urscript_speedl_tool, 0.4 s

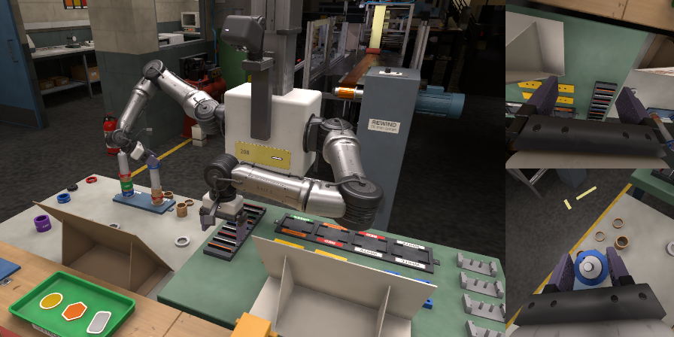R -417 626 1351, 68 66 31, 42 0 -91, 52. L -70 556 764, 0 100 0, -91 0 42, 94. Base. Camera 865, 1 44 90, 100 -2 0

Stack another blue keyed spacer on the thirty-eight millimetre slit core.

speedl(in_tool([-0.004, -0.001, -0.007, 0.00, 0.63, 0.00]), a=5) # right
rq_move(120) # right
speedl(in_tool([0.000, 0.000, 0.000, 0.00, 0.00, 0.00]), a=5) # left
rq_move(0) # left
set_base([0.000, 0.000, 0.000])
